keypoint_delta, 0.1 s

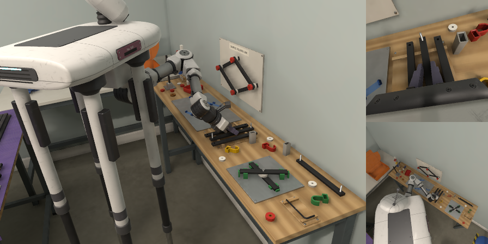R 178 694 1188, 68 69 24, 34 -1 -94, 19. Base. Camera 723, -4 47 88, 100 9 0

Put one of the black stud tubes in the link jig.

R501494500506500483493500519 B500500500
